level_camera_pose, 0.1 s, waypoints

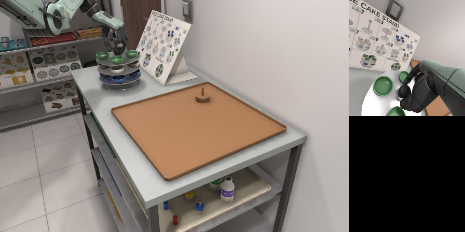R -271 380 1254, 0 100 0, 100 0 -8, 25, tips 13 25 149, 27 85 150, 8 54 84, -13 50 74. Base. Camera 562, -2 51 86, 100 3 0
R432595563500600500600500492025t500500500i500500500m500500500r500500500 B500500500

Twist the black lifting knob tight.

R432595563500600500600500492003t488516499i512484499r500501499
